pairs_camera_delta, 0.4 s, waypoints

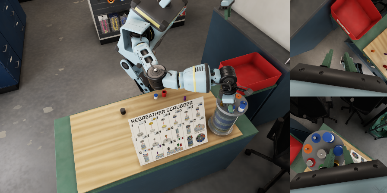R 432 55 950, 37 68 63, -39 73 -56, 27. L 577 -561 1327, 25 72 65, -60 64 -48, 34. Base. Camera 1084, -5 -62 -78

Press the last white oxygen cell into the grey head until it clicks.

R: position x=+1 y=+1 z=-3 rotation rx=+0.0 ry=+0.2 rz=+0.0 grip=+17 | L: position x=+0 y=+0 z=+0 rotation rx=+0.0 ry=+0.1 rz=+0.6 | base forward=+0 left=+0 turn_left=+0.0
